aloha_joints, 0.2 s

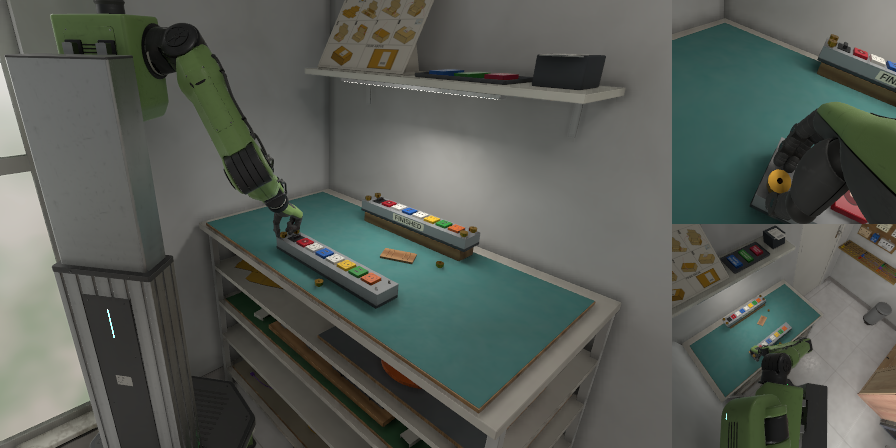R joints -40 35 111 -37 74, 280 -326 897, 13 25 -96, 79 -60 -5, 28, tips 15 25 124, 23 68 125, 9 69 125, -10 40 66. Torso joints 906. Base. Camera -959 -710 1483, 90 15 -40, 17 -98 1
[-0.697, 0.612, 1.931, -0.652, 1.289, 0.30, 0.015, 0.025, 0.124, 0.023, 0.068, 0.125, 0.009, 0.069, 0.125, -0.010, 0.040, 0.066, 0.906, 0.000, 0.000, 0.000]

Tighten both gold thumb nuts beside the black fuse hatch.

[-0.700, 0.618, 1.934, -0.647, 1.288, 0.36, 0.014, 0.025, 0.124, 0.023, 0.068, 0.125, 0.009, 0.080, 0.128, -0.010, 0.040, 0.066, 0.906, 0.000, 0.000, 0.000]
